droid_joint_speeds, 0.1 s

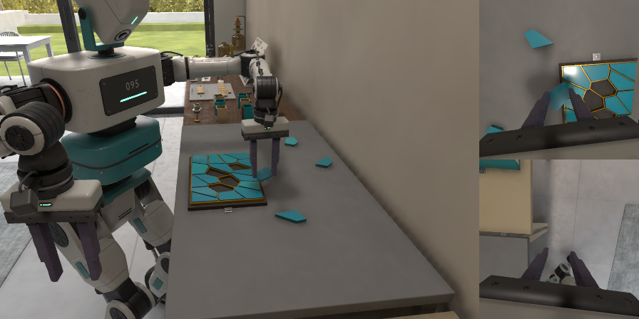R joints 109 80 -96 108 -83 101 -92, 390 -421 142, 0 0 -100, -86 -50 0, 55. L joints 93 38 -92 99 91 -89 10, 474 164 70, 1 0 -100, -77 -63 -1, 50. Torso joints 296. Base. Camera 838 -666 568, -42 79 -45, 88 47 0

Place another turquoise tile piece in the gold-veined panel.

[0.02, -0.01, 0.01, -0.01, 0.01, 0.03, 0.01, 0.57, 0.04, -0.03, -0.02, 0.48, 0.06, 0.02, -1.27, 0.68, -0.010, 0.000, 0.000, 0.00]
